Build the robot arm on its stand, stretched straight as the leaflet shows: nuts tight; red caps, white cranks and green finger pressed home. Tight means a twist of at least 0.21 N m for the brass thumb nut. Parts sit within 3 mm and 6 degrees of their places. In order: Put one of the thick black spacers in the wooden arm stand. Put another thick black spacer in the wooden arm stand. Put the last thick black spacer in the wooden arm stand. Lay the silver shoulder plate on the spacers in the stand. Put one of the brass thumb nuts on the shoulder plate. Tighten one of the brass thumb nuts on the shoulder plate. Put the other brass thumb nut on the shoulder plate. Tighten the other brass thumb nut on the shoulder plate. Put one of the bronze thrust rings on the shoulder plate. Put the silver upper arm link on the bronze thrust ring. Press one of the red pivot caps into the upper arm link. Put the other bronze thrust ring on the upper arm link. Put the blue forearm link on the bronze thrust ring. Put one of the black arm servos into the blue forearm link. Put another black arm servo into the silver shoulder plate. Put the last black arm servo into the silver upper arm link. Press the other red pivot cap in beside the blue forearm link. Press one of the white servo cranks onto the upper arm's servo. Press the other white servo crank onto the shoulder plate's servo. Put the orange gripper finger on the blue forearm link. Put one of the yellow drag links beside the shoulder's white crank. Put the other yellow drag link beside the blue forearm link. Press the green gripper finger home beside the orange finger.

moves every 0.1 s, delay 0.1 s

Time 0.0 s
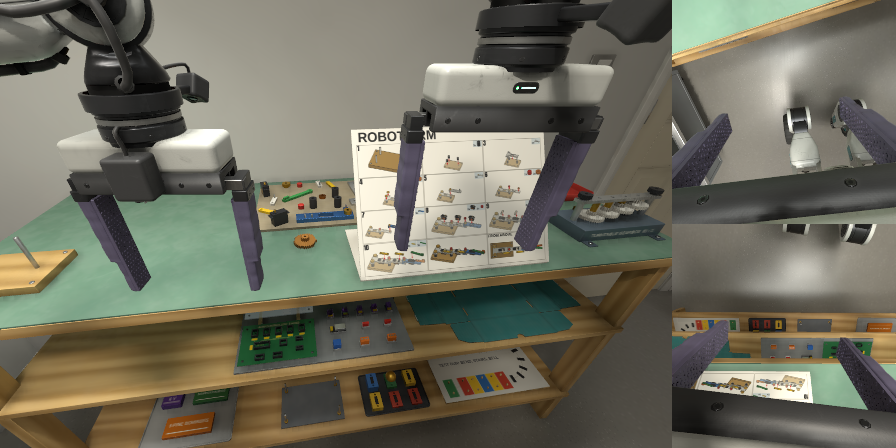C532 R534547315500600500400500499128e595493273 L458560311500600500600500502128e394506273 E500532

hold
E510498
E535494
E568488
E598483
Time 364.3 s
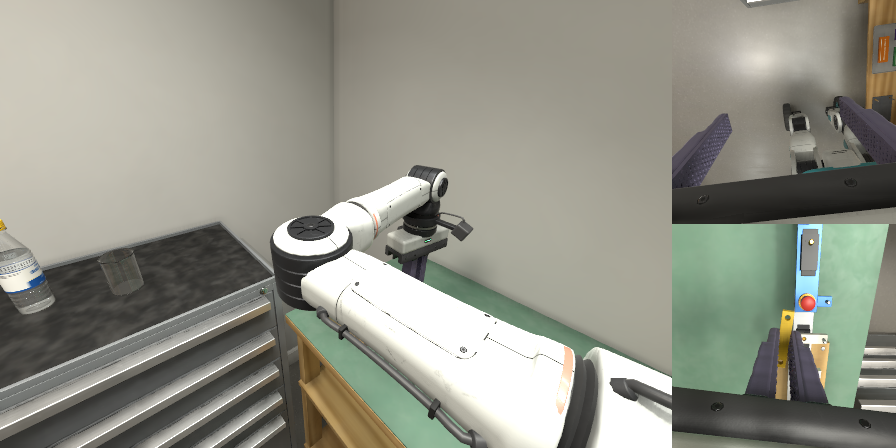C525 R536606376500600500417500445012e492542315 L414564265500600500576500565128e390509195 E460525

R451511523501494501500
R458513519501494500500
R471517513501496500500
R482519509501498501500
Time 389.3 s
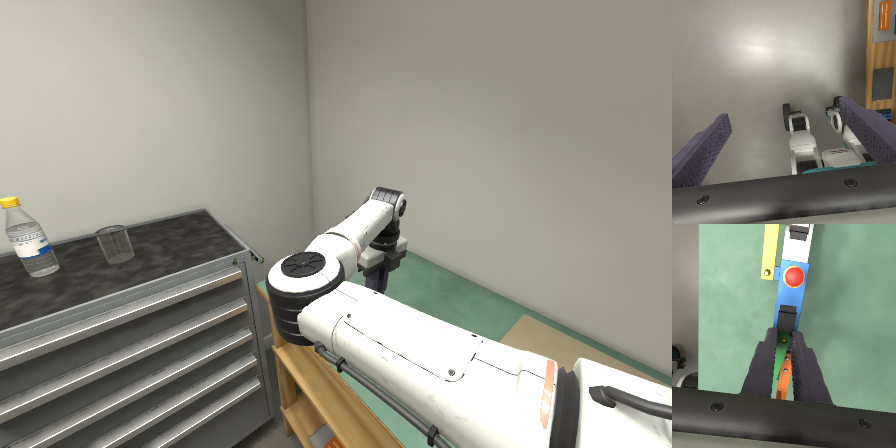C525 R520618385496600505577500564017e491553314 L414564265500600500576500565128e390509195 E460525

R499518500
R499516500
hold
R499512500
R499507500
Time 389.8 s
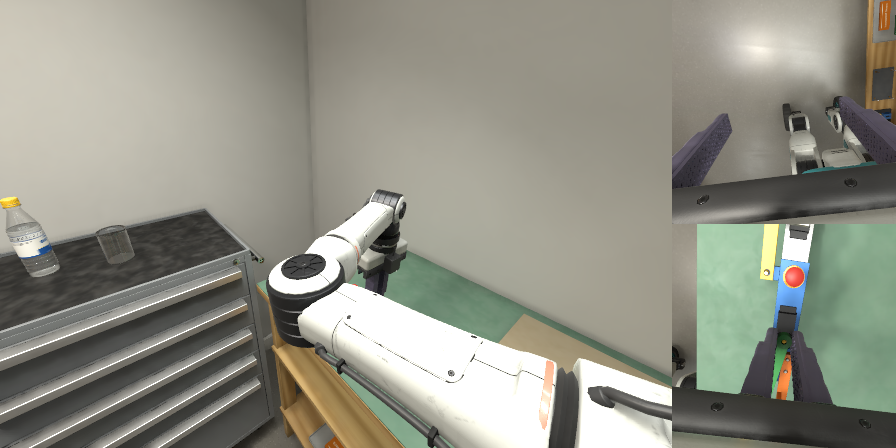C525 R521619385496600505577500564017e491553315 L414564265500600500576500565128e390509195 E460525

R499502500
R499497500
R499493500
R499491500500500500500
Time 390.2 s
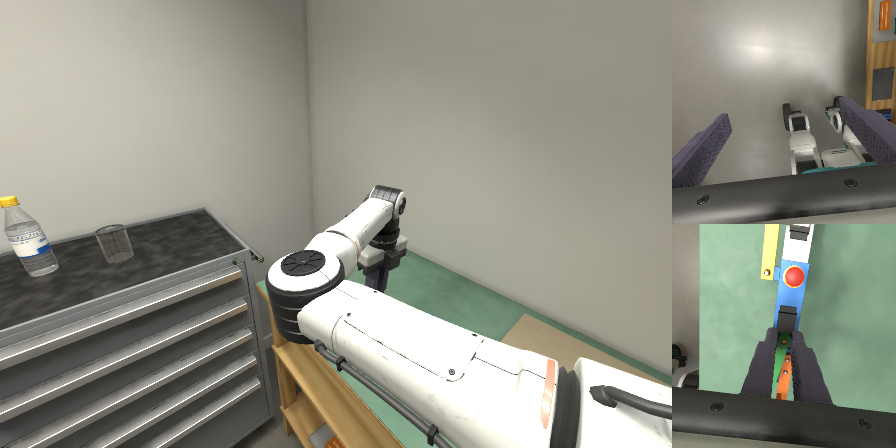C525 R520617384497600503577500564017e491552314 L414564264500600500576500565128e390509195 E460525

R499492500
R500494501
R500496501
hold
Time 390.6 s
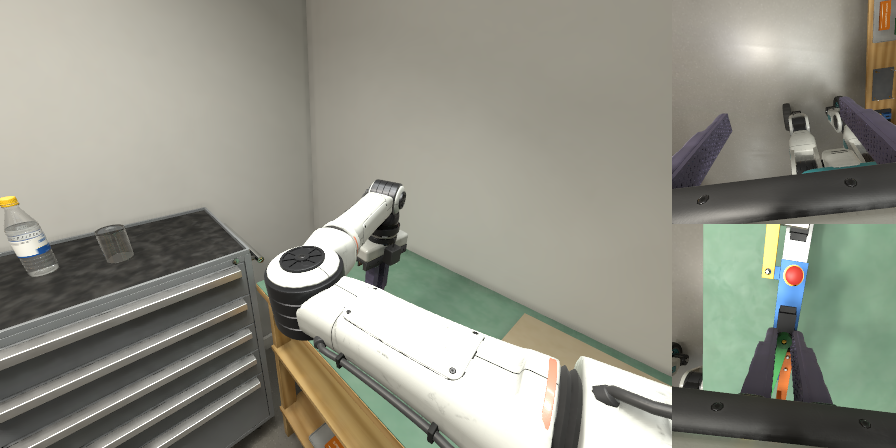C525 R520614384497600503577500564017e491551314 L414564265500600500576500565128e390509195 E460525

hold
hold
R499503500
R498507500501501500510
R498506500500501500509
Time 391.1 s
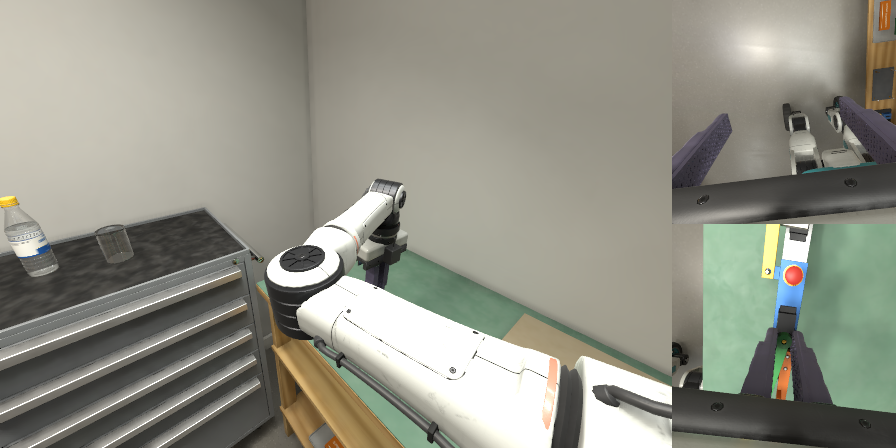C525 R520614384497600503577500564017e491551314 L414564265500600500576500565128e390509194 E460525

hold
hold
R501500500
R501494500
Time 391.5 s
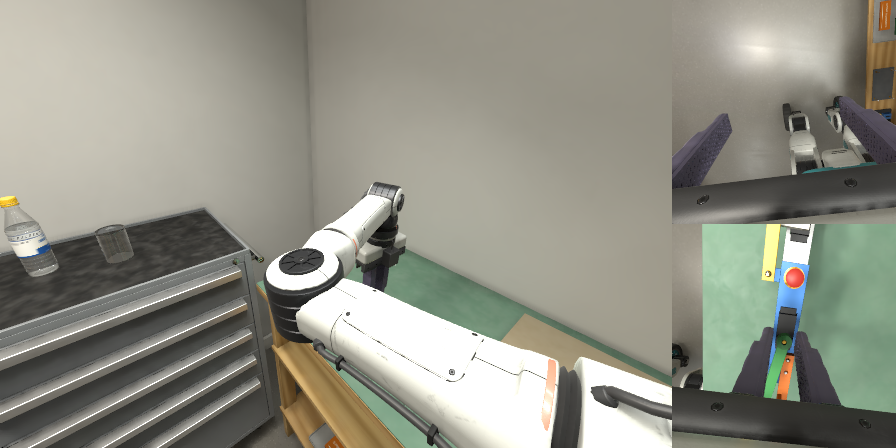C525 R520616384497600503577500564026e491551313 L414564264500600500576500565128e390509194 E460525

R500487500
R500474500
R500463500500500500540
R503456499500500500540
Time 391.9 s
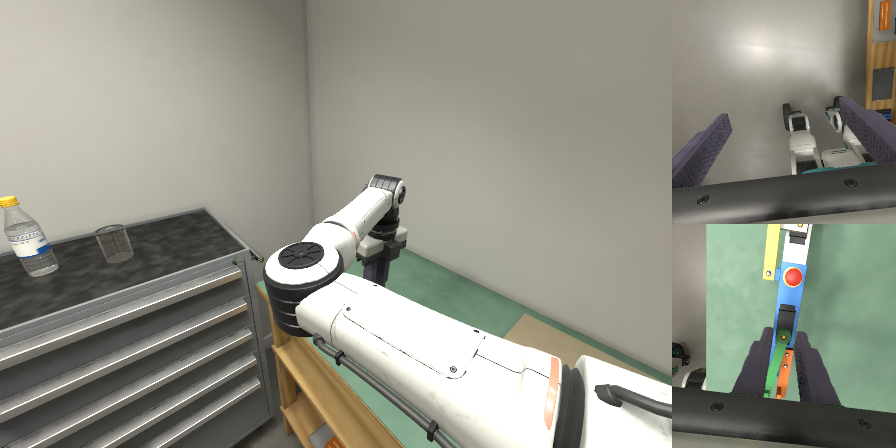C525 R520609384497600503577500564026e491548314 L414564264500600500576500565128e390509194 E460525

R505454497499500500540
R508456496499500499540
R511462495498500498540
R512470494498500498500e506475502
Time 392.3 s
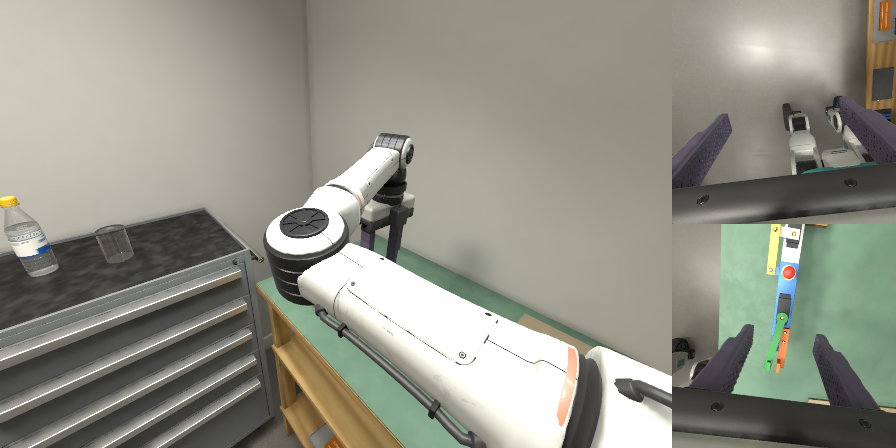C525 R522590383497600503577500564078e492538315 L414564264500600500576500565128e390509194 E460525

R511477495498500499500e505474500
R507485496499500499500e504482500
R505492498499500499500e502489499
R502496499
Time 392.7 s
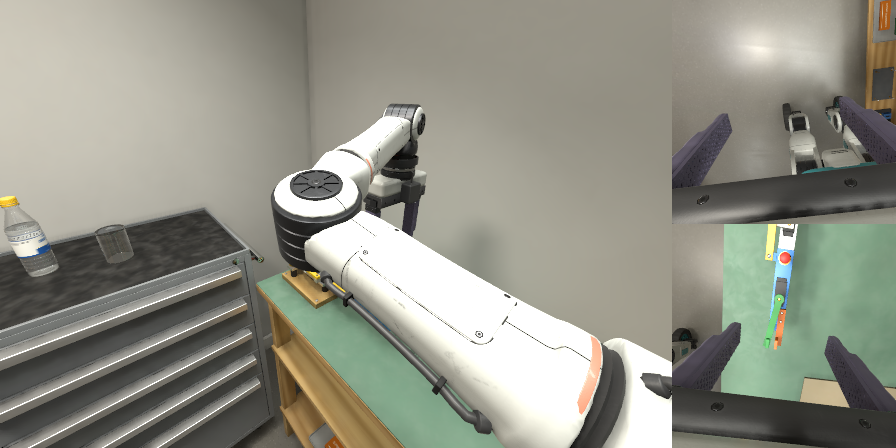C525 R527579381499600501577500563100e494529315 L414564265500600500576500565128e390509195 E460525

hold
hold
hold
hold
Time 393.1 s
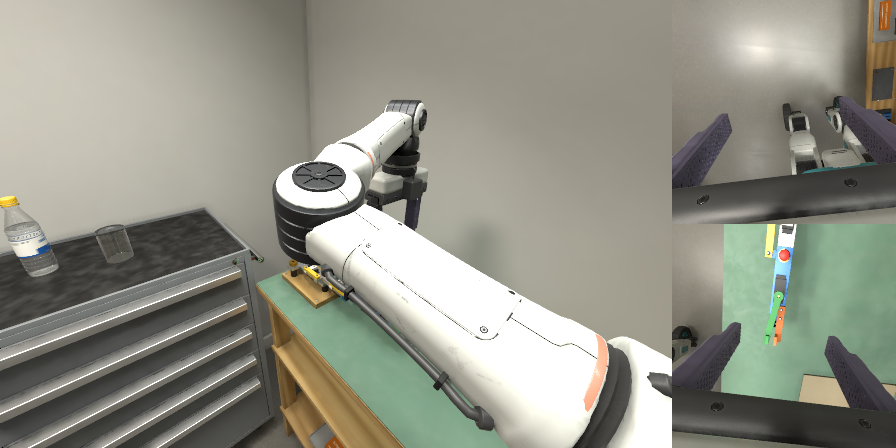C525 R527578381500600500577500563100e494527315 L414564265500600500576500565128e390509194 E460525

hold
hold
hold
hold
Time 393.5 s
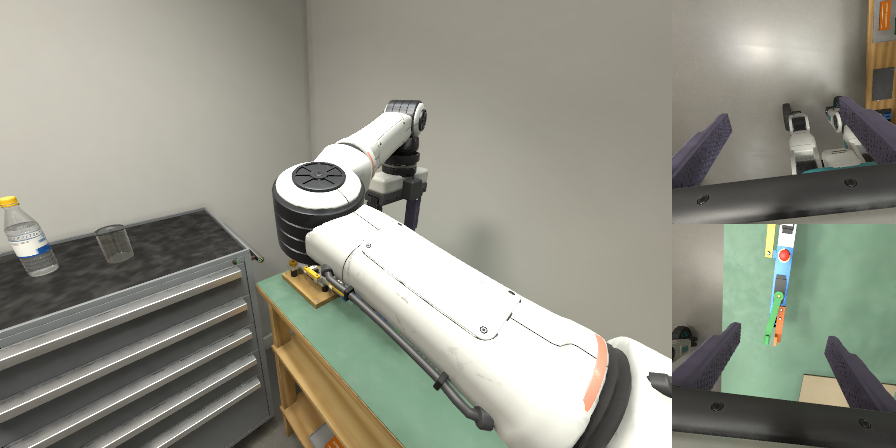C525 R527578381500600500577500563100e494527315 L414564264500600500576500565128e390509194 E460525

hold
hold
hold
hold
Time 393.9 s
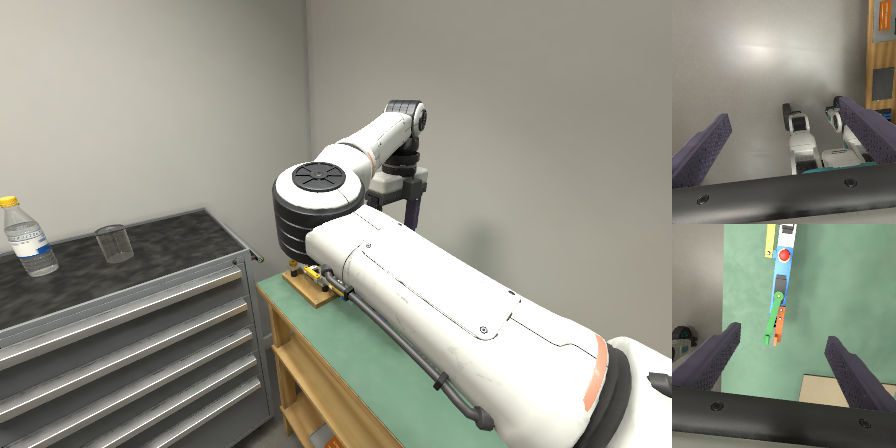C525 R527578381500600500577500563100e494527315 L414564264500600500576500565128e390509194 E460525

done
